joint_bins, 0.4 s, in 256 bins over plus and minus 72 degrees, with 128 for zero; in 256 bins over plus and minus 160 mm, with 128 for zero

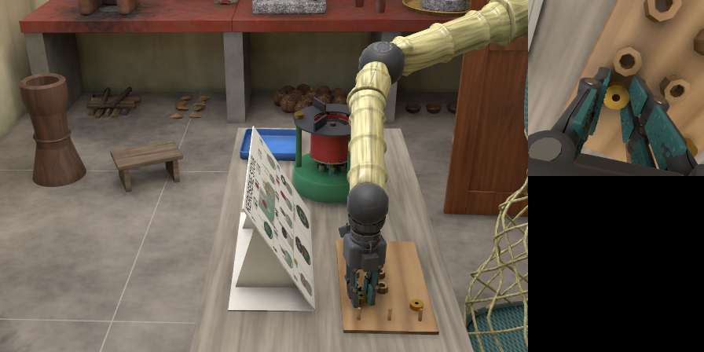R joints 82 -8 73 63 89 73 -17, 746 306 31, 0 -1 -100, -100 1 0, 24. Torso joints 728. Camera 1159 1412 943, -16 -87 -47, -98 19 -2

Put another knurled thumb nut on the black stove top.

132 131 130 134 130 130 126 0 128
